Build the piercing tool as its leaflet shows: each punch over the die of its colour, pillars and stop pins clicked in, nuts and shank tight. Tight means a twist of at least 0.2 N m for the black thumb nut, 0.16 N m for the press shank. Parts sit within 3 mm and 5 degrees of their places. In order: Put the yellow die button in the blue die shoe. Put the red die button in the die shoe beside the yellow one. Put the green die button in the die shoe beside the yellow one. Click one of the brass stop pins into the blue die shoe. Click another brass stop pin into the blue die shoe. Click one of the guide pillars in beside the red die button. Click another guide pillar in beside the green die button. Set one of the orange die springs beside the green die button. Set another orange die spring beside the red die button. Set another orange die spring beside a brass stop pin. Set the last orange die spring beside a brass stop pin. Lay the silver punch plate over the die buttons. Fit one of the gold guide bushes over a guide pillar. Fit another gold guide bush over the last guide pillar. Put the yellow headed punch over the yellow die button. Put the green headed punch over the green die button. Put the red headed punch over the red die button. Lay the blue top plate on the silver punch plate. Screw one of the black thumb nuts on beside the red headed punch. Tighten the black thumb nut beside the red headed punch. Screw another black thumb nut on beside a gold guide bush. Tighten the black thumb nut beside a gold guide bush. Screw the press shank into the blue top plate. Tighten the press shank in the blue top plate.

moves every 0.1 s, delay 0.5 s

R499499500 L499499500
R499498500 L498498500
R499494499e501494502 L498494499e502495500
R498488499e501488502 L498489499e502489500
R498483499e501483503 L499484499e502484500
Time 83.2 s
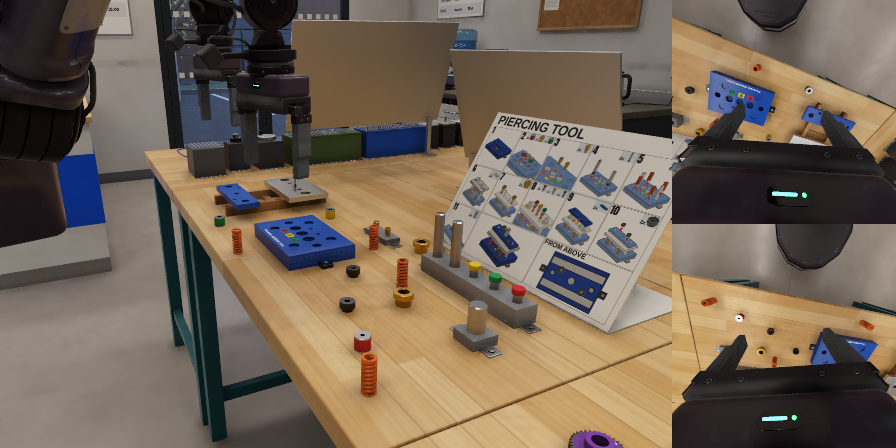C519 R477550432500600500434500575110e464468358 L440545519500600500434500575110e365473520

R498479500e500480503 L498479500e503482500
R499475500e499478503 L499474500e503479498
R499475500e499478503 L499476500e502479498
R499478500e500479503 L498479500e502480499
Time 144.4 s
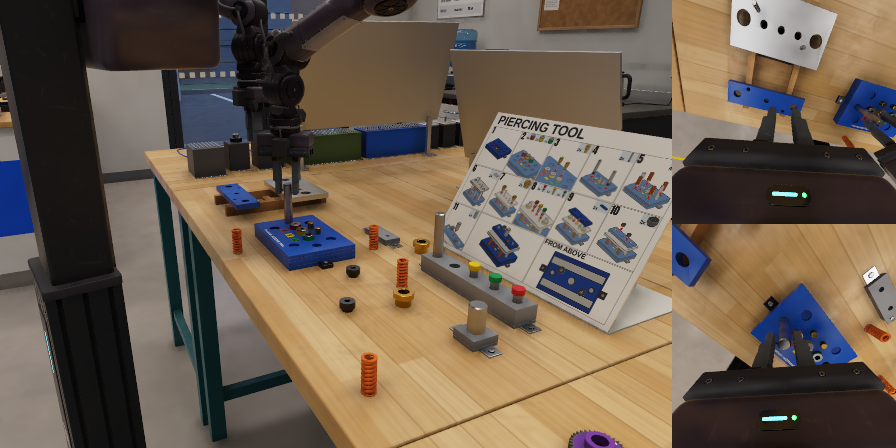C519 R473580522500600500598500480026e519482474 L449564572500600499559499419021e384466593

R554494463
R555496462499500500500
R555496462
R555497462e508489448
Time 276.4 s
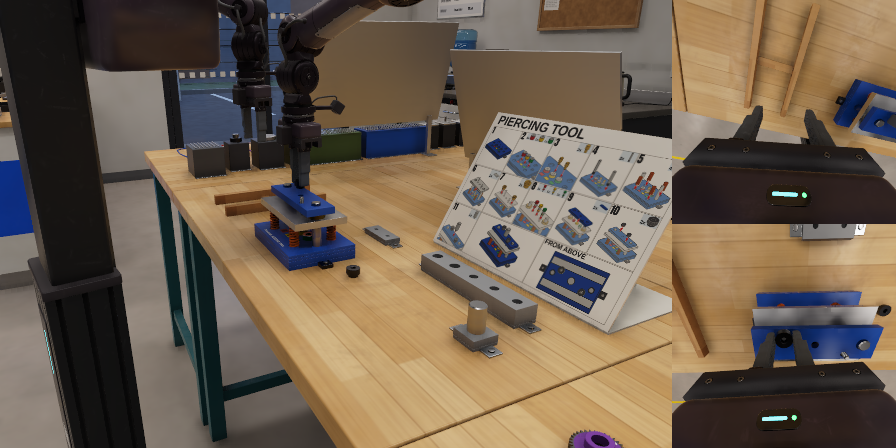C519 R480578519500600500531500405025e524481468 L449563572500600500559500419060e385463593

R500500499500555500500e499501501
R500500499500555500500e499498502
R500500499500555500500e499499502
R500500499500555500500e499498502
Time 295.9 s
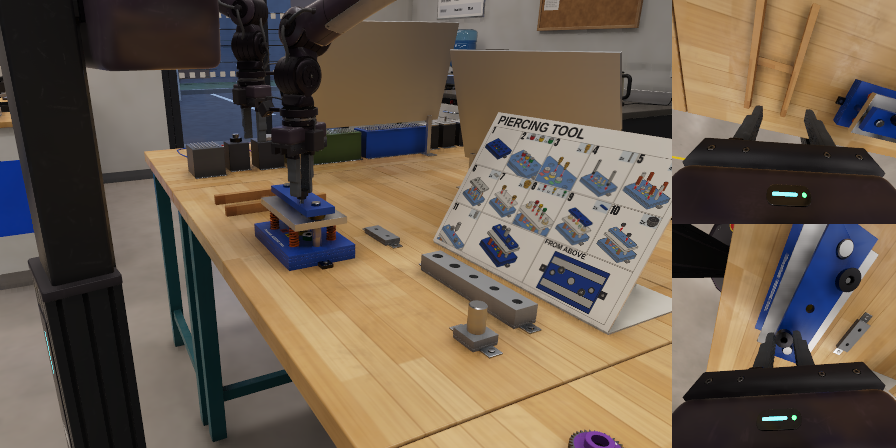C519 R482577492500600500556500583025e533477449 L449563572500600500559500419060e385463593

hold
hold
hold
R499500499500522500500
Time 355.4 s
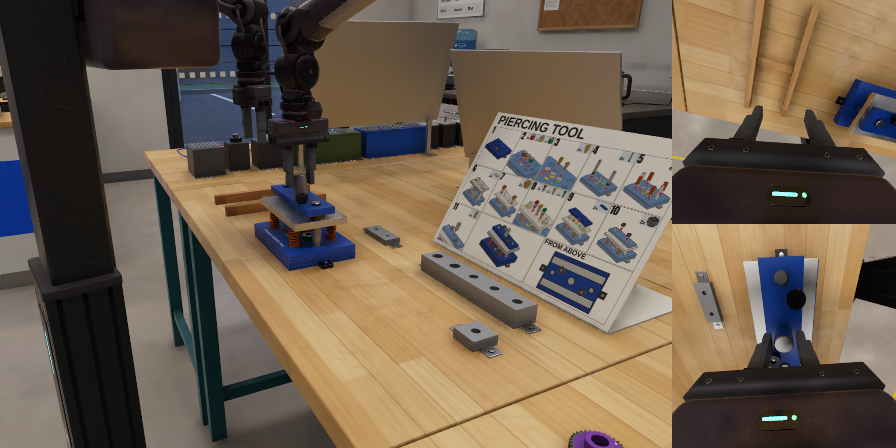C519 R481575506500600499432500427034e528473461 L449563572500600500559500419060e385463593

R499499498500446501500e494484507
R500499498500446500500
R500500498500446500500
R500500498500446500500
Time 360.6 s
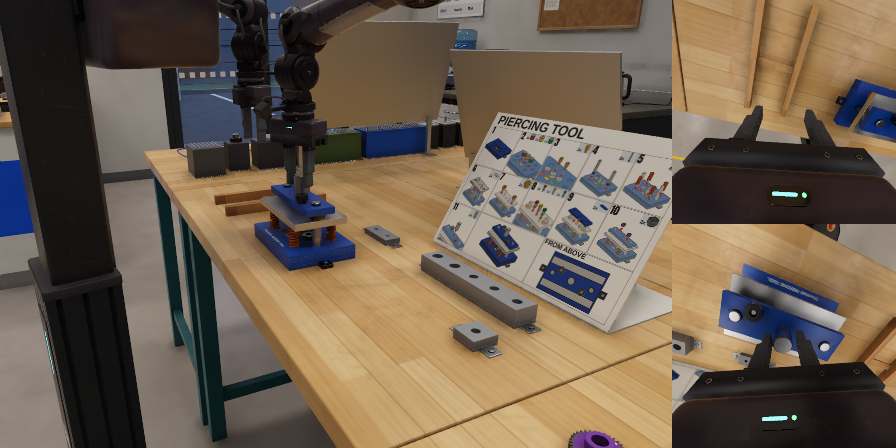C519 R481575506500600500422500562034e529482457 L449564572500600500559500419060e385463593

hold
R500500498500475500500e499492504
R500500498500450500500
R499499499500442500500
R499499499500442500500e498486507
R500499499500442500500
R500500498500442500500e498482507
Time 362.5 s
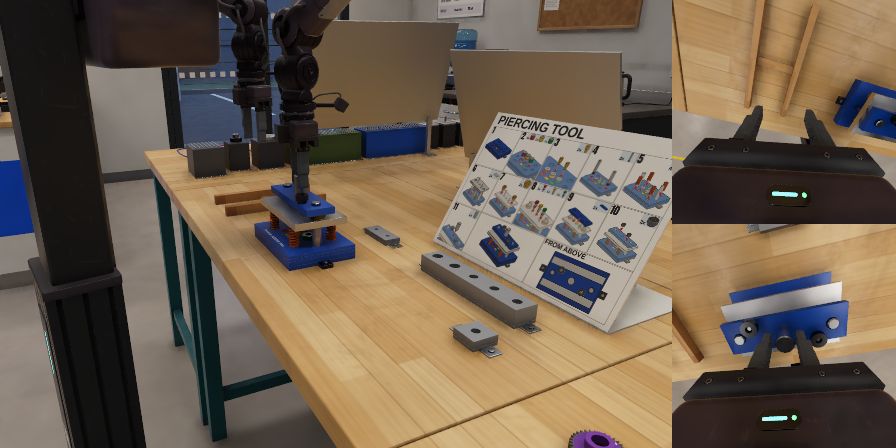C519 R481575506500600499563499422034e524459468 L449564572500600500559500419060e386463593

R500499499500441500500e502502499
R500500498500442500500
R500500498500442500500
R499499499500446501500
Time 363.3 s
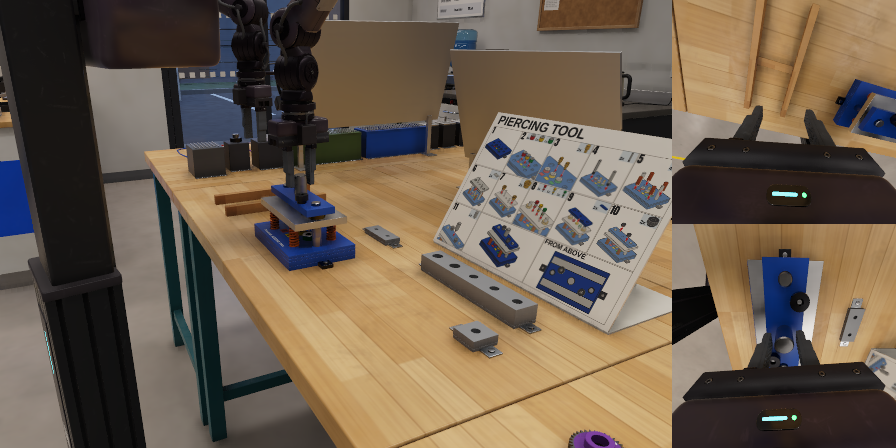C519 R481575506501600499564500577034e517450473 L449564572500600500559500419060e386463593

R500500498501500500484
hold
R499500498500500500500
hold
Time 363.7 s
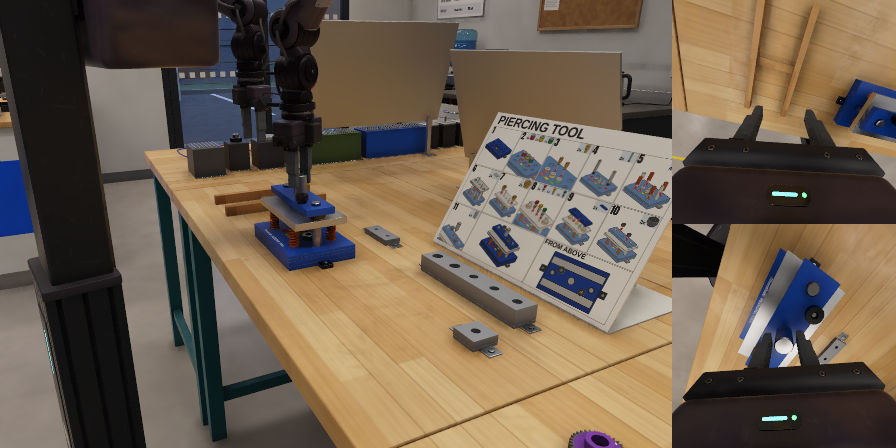C519 R481575506500600499547501588034e516448474 L449564572500600500559500419060e386463593

hold
hold
R499499499500504500492
R499499499500524500500
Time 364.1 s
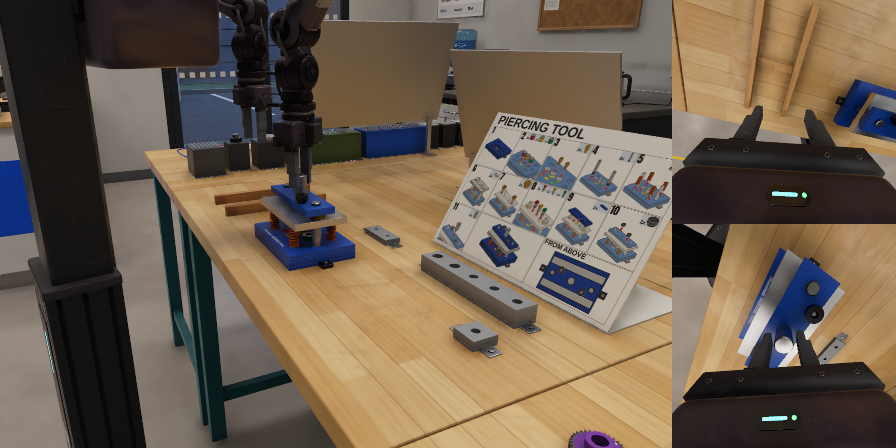C519 R481575506500600500547500588026e516448474 L449563572500600500559500419060e385463593

R499499499500546500500
R499499499500556500500
R499499499500558500500
R499499499500558500500e511516491
R499499499500558500500
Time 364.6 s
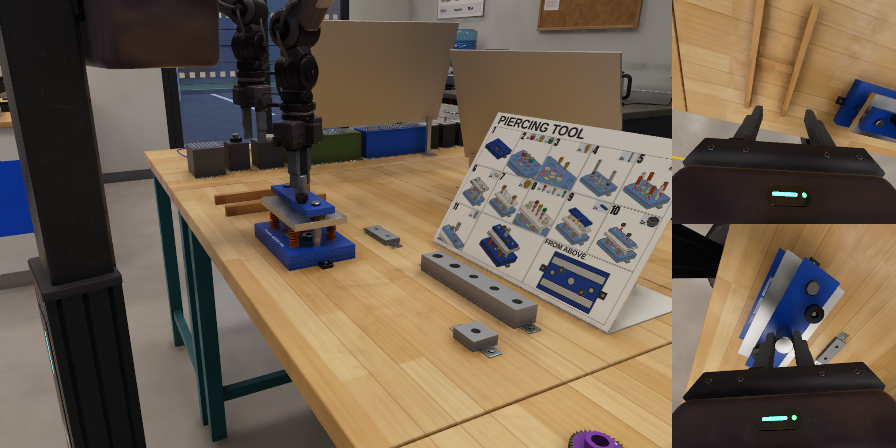C519 R481575506500600500560500580025e517449473 L449564572500600500559500419060e385463593

R499499499500558500500
R499499498500555500500
R499499499500541500500e504511495
R499499499500527500500
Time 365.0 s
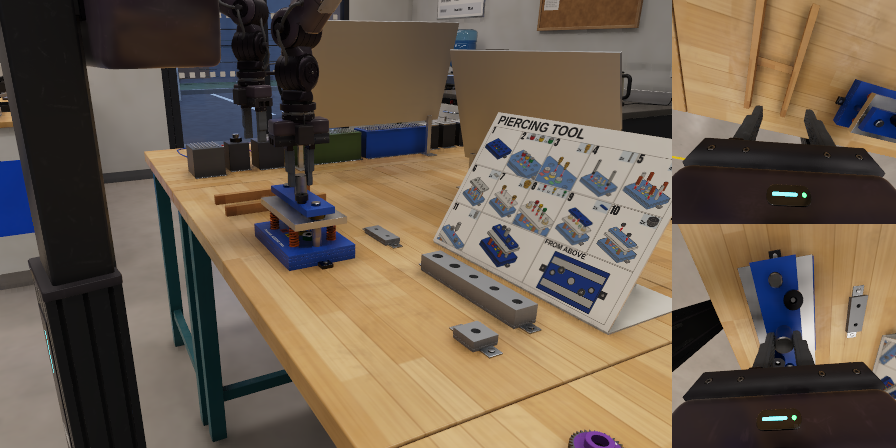C519 R481575506500600499599500517025e523457469 L449563572500600500559500419060e385463593

R499499499500520499500
R499499499500519499500
R499499499500519500500
R499499499500519500500
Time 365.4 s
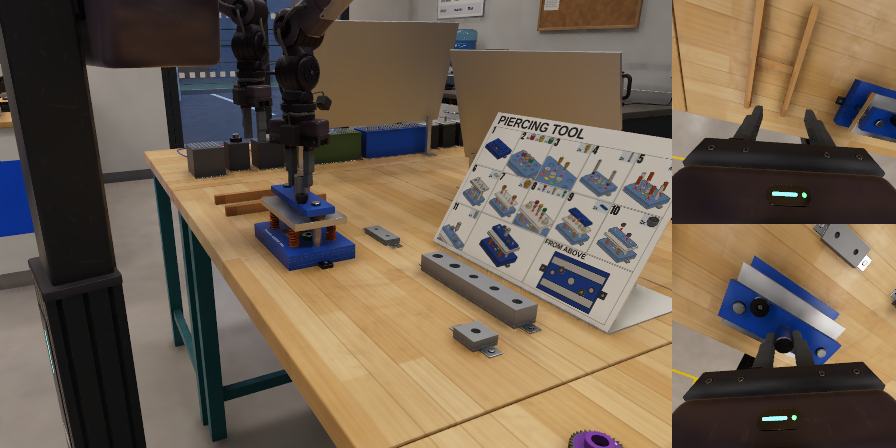C519 R481575506500600500579500439025e526463465 L449564572500600500559500419060e385463593

R499499499500519499500
R499499499500519500500
R499499499500519500500
R498499499500518500500e500503500
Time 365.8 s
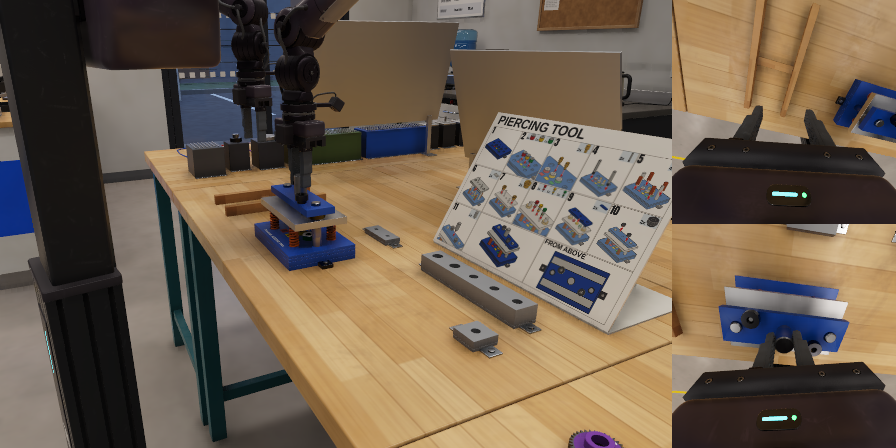C519 R481575506500600500555500417025e527466464 L449563572500600500559500419060e385463593

R499499499500518500500
R499499499500522500500
R498499499500535500500
R498499499500549499500
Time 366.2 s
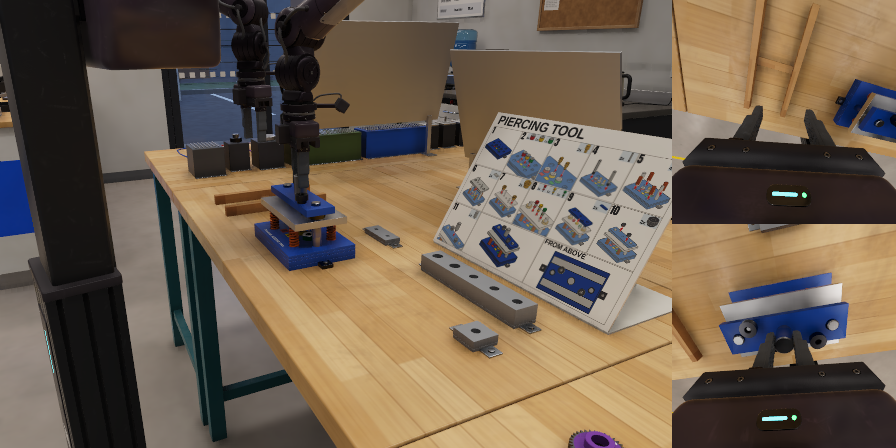C519 R481575506500600500525500403025e528469463 L449563572500600500559500419060e385463593

R499499499500556500500e501512496
R499499499500558500500
R498499499500558500500e501510496
R500499498500480500500
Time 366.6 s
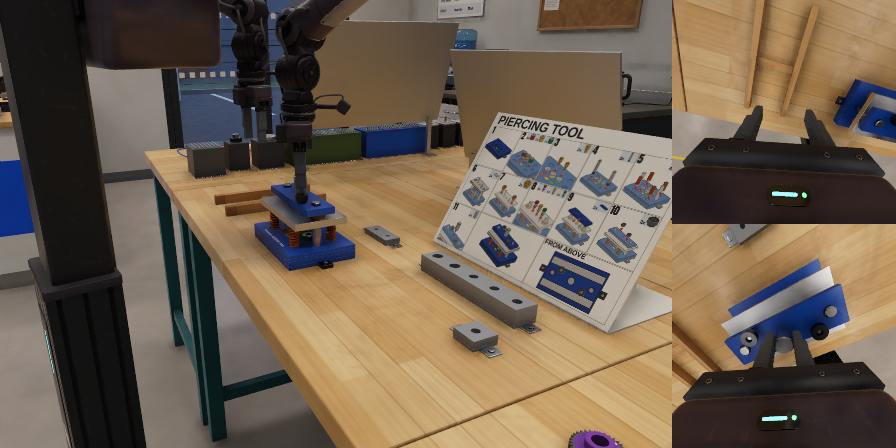C519 R481575506500600500496500400025e528472461 L449564572500600500559500419060e385463593

hold
hold
hold
hold
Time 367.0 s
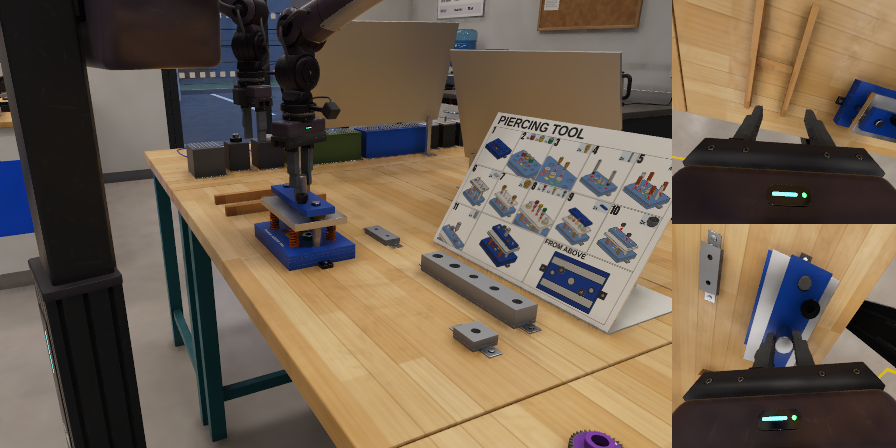C519 R481575506500600499417500445026e529477459 L449563572500600500559500419060e385463593

R501500498500519500500
R501500498500539500500
R500500498500546500500e501508497
R500500498500544500510e500498501
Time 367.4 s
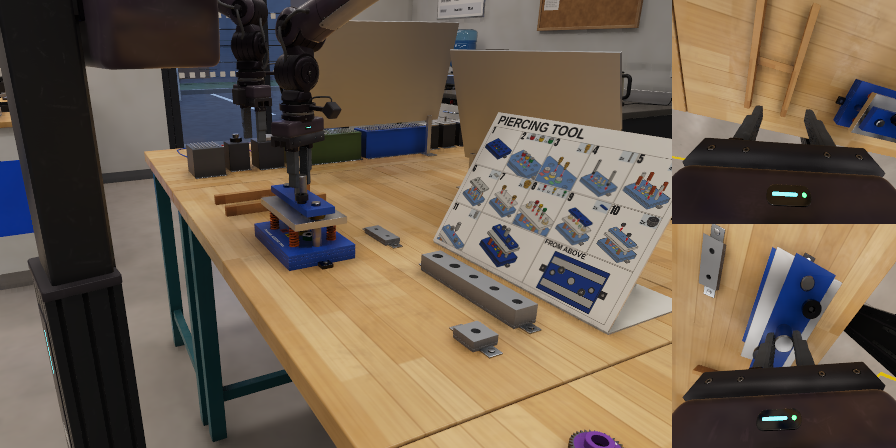C519 R481575506500600500444500417025e529474460 L449564572500600500559500419060e385463593

R500499498500529500508
R500499499500511500500
R499499499500503500500
hold
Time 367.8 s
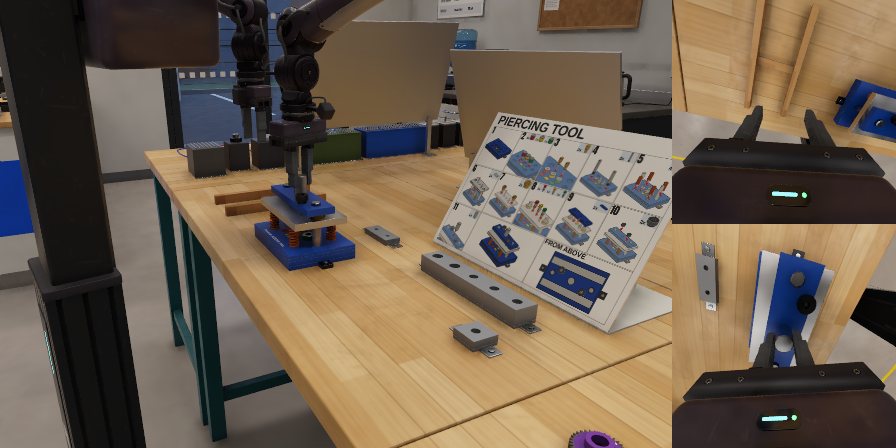C519 R481575506500600500414500449026e529477459 L449564572500600500559500419060e385463593

hold
hold
hold
R500500499
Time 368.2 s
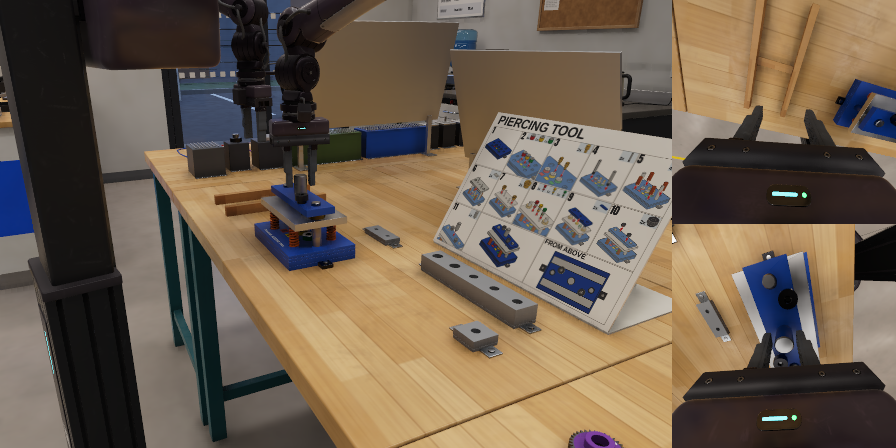C519 R481575506500600500404500473034e529476459 L449563572500600500559500419060e385463593

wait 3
R500488498
R500477497
R503476495500498500500e502477496 Le503500500
R507480491500494500500e502472494
R515486484500485500500e507476481
R522491478500476500500e509484472
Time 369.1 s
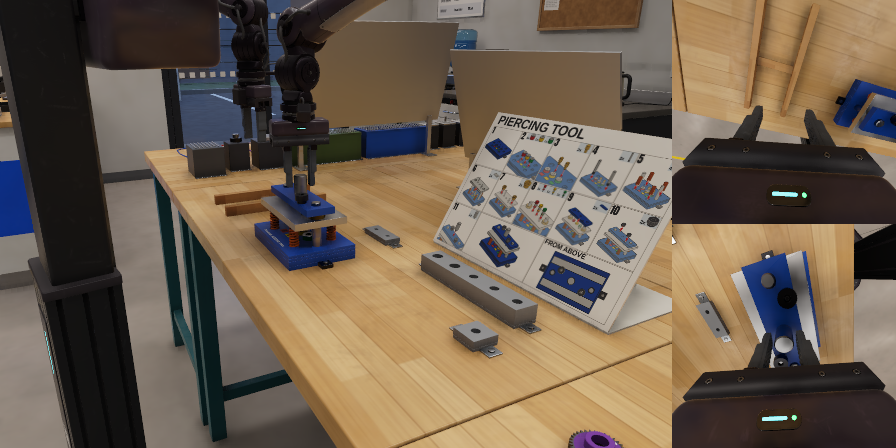C519 R481575506500600499404500473034e529475459 L449564572500600500559500419060e385463593

R526495475500470500500e510487466
R525497476500468500500e508490467
R523499477500466500500e506496468
R522499478500465500500
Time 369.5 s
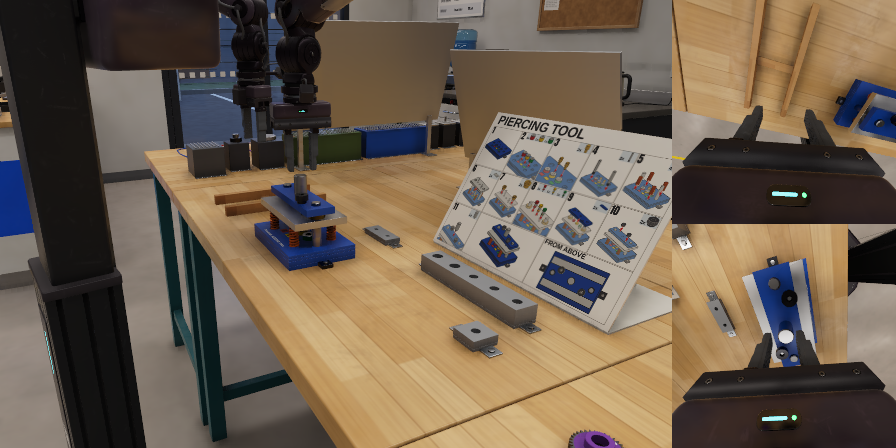C519 R483565503500600500406500466034e531465454 L449563572500600500559500419060e385463593

R522498479500465500500
R521499479500465500500
R521500478500465499500
R522500478500464499500e498493473
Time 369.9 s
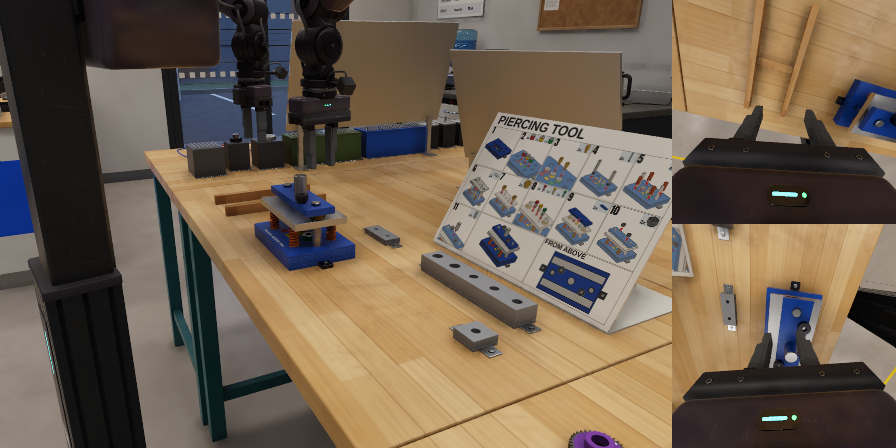C519 R494563493500600500430500428034e535461440 L449564572500600500559500419060e385463593

R522499478500464500500e497497470
R523499477500465500500e496506466
R524500475500467500500e495510462
R525500475500469500500e493508465
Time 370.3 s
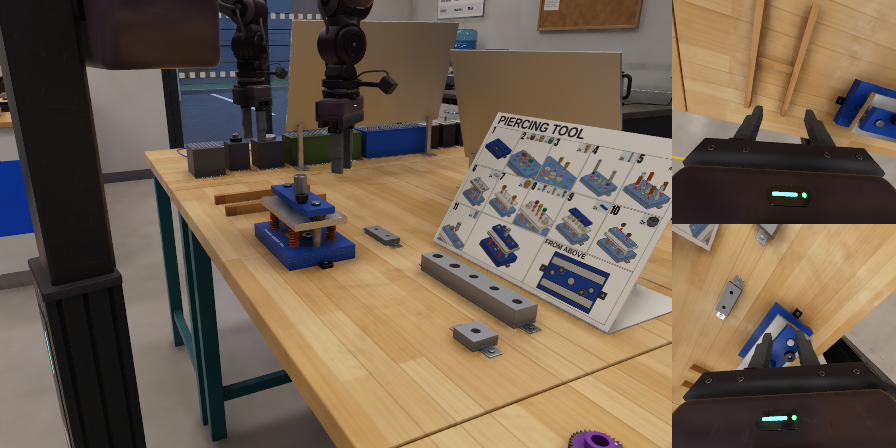C519 R504563484500600500476500403034e535459426 L449563572500600500559500419060e385463593

R523500477500476500500e492507471
R520500480500484500500e492509475
R518499482500492499500
R517499483
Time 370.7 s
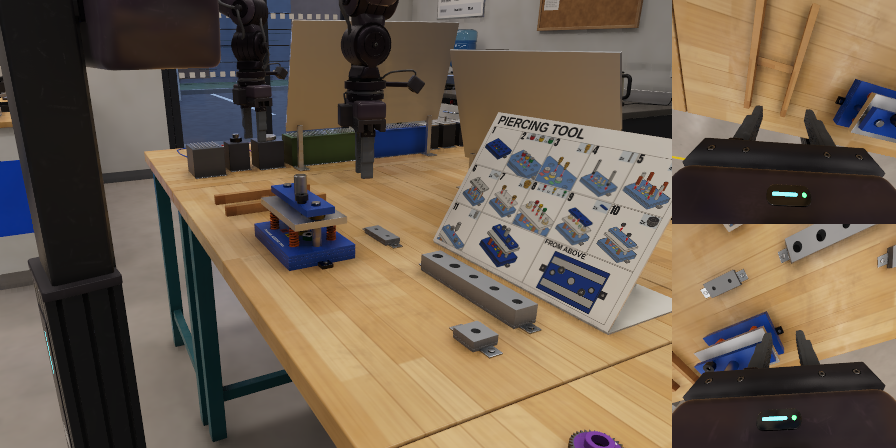C519 R514563475500600500529500404034e533460410 L449564572500600500559500419060e385463593

R510500490
R502500496
hold
hold
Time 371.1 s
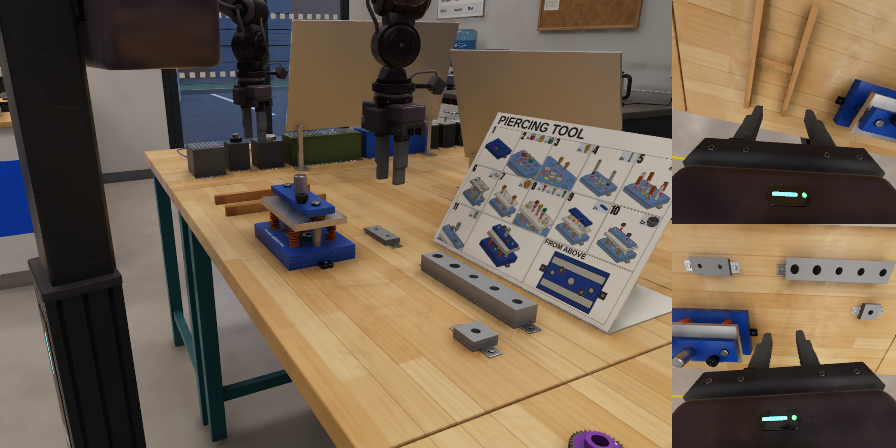C519 R524563465499600500558501418034e529463397 L449563572500600500559500419060e385463593

hold
hold
R499499500
hold
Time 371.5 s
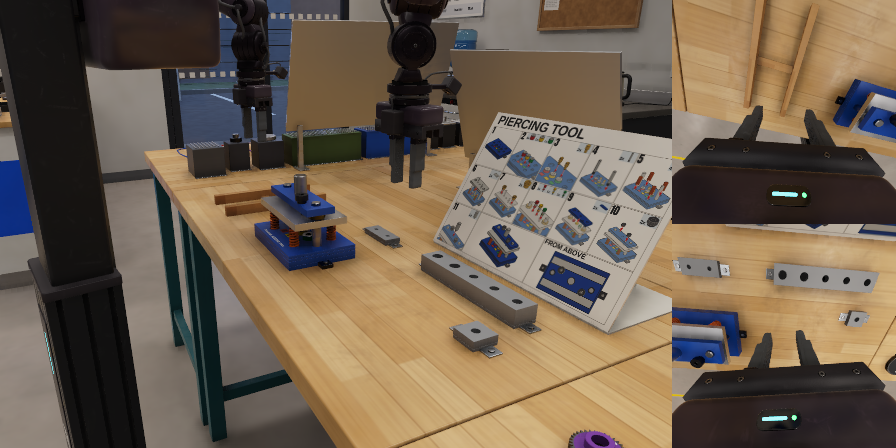C519 R528563462500600500558500419034e528464394 L449563572500600500559500419060e385463593

hold
hold
hold
hold
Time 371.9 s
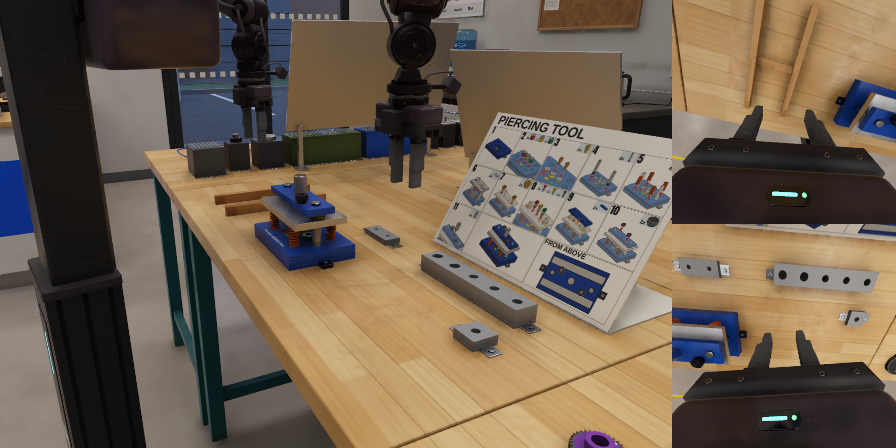C519 R528563462500600500558500419034e528464394 L449563572500600500559500419060e385463593

hold
hold
hold
hold
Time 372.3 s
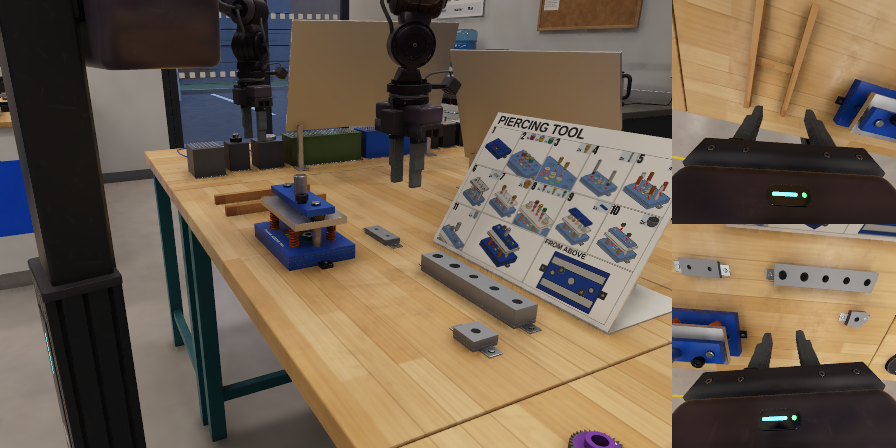C519 R528563462500600500558500419034e528464395 L449563572500600500559500419060e385463593

hold
hold
hold
hold
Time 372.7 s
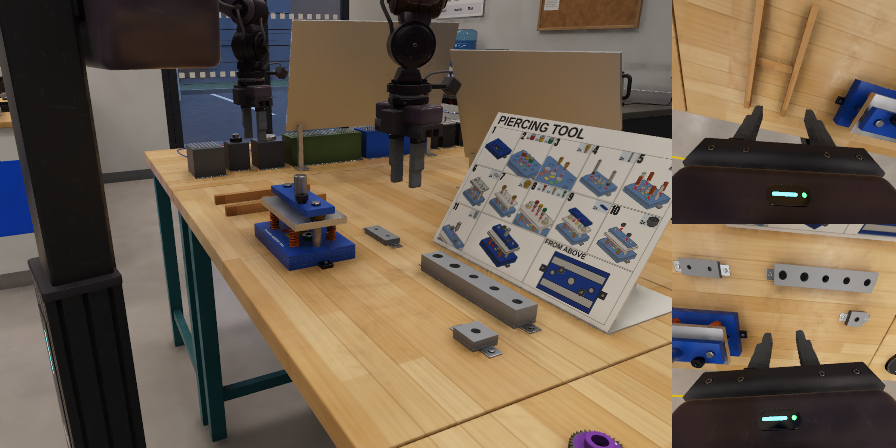C519 R528563462500600500558500419034e528464395 L449563572500600500559500419060e385463593

done
